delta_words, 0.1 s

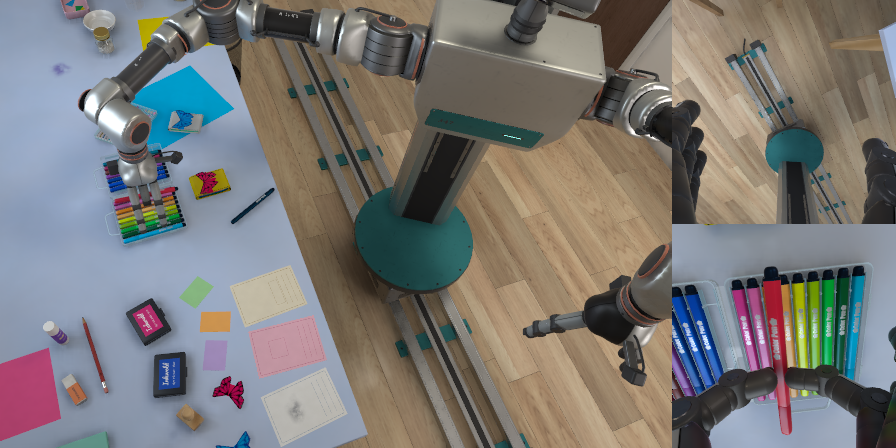R -327 1060 678, -3 100 -6, 37 -4 -93, 5, tips 0 -14 129, 23 86 140, 0 8 130, -23 94 137. L 466 747 258, 0 100 0, -98 0 19, 126, tips 0 76 145, 23 -74 147, 0 -74 147, -23 -74 147. Base. Camera 1115, 10 86 51, 99 -11 0

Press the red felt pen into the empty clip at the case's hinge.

R right 30 up 3 near 36 tipaway 1 tipright 1 close 5t500503498i500500500m500496498r500500500 L right 0 B500500500
